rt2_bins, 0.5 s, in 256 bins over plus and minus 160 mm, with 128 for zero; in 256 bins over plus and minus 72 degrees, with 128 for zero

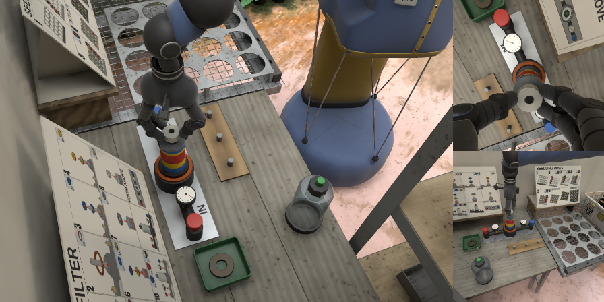R 666 -766 209, 0 0 -100, -18 -98 0, 27, tips 0 -26 176, 15 23 178, -15 24 178. Base. Camera 1249 -737 981, -56 9 -82, 7 100 7

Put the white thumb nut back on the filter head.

0 127 128 122 128 129 131 234 128 125 129 128 130 130 128 131 129 128 128 128
